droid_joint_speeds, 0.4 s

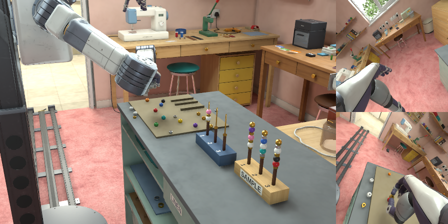R joints 52 51 -77 123 56 -51 7, 410 -78 89, 1 0 -100, 42 91 1, 2, tips 17 34 106, 18 57 108, 7 45 65, -10 42 58, -22 41 52. L joints 79 74 -51 117 69 -96 52, 500 375 385, 0 0 -100, -96 -29 0, 96, tips 15 12 123, 21 -106 124, 4 -106 125, -13 -107 122, -28 -104 102. Torso joints 761. Base. Camera -22 -1452 591, 33 87 -37, 93 -36 0

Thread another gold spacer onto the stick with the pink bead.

[0.03, 0.54, 0.21, 0.03, 0.26, 0.10, 0.04, 1.00, 0.000, 0.000, 0.000, 0.000, 0.000, 0.000, 0.000, 0.000, 0.000, 0.000, 0.000, 0.000, 0.000, 0.000, 0.000, 0.00, 0.00, 0.00, 0.00, 0.00, 0.00, 0.00, 0.00, 0.000, 0.000, 0.000, 0.000, 0.000, 0.000, 0.000, 0.000, 0.000, 0.000, 0.000, 0.000, 0.000, 0.000, 0.000, 0.000, 0.000, 0.000, 0.000]
